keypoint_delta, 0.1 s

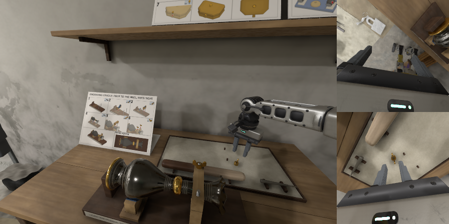R 305 378 466, -1 100 0, -65 -1 76, 32. L -358 155 185, 0 100 0, 98 0 19, 110. Base. Camera 463, 0 39 92, 100 0 0

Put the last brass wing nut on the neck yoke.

R501513502503500503500500501 L500500500 B500500500
